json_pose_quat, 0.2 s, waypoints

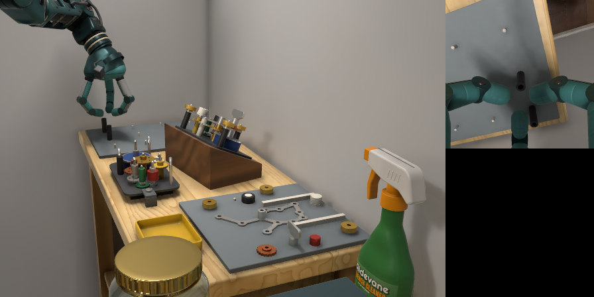R 483 48 70, 0 0 -100, -8 100 0, 23, tips 0 -20 136, 17 10 136, -17 10 136. Base. Camera -384 -744 379, 83 46 -32, 49 -87 1
{"arm": {"position": [0.483, 0.048, 0.070], "rotation": [0.000, -0.039, 0.999, -0.002], "gripper": 0.023, "thumb": [0.000, -0.020, 0.136], "index": [0.017, 0.010, 0.136], "middle": [-0.017, 0.010, 0.136]}, "base": [0.000, 0.000, 0.000]}

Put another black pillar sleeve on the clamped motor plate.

{"arm": {"position": [0.484, 0.048, 0.065], "thumb": [0.000, -0.019, 0.136], "middle": [-0.017, 0.009, 0.136]}}
